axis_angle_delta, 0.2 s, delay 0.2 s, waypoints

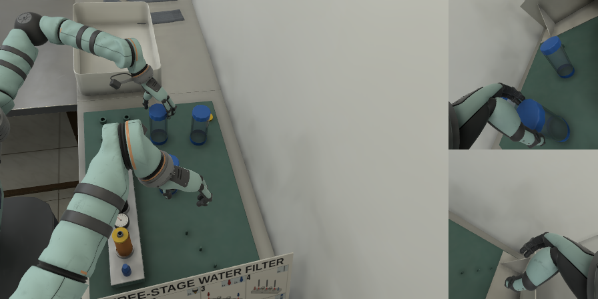R 545 -119 361, 0 0 -100, 95 -30 0, 50, tips 13 8 105, 17 71 106, 4 70 106. L 547 289 157, -1 0 -100, -83 56 0, 67, tips 13 1 105, 18 -79 105, 3 -79 105. Base. Camera 459 -421 985, 25 52 -81, 96 -25 14

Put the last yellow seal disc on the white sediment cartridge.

right position: 0.0 0.0 0.0; rotation: -0.04 -0.37 0.93 0.4; gripper: 5.1; thumb: 0.0 0.0 0.0; index: 0.1 0.0 0.0; middle: -0.1 0.1 0.0
left position: -0.1 0.0 2.2; gripper: 6.7; thumb: 0.0 0.0 0.0; index: 0.0 -0.1 0.0; middle: 0.0 0.0 0.0
base: 0.0 -0.1 0.0
